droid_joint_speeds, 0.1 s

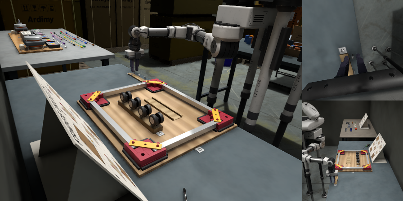R joints 102 91 -89 103 -89 91 -105, 558 -393 20, 0 0 -100, -97 -26 0, 23. Torso joints 563. Base. Camera 917 778 420, -34 -83 -45, -93 36 5

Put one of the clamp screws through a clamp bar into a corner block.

[0.00, 0.00, 0.00, 0.00, 0.00, 0.00, 0.00, 0.80, 0.000, 0.000, 0.000, 0.00]
